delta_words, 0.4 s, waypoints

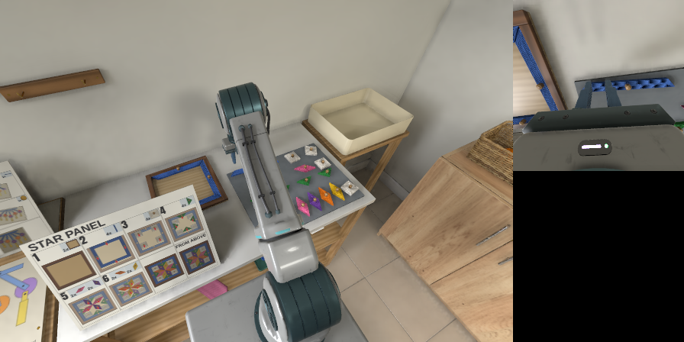R -80 731 714, -1 100 3, 92 0 40, 24. Base. Camera 798, 0 75 66, 100 0 0

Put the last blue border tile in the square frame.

R right 69 down 8 away 3 tipnear 1 cw 1 tipright 1 B500500500
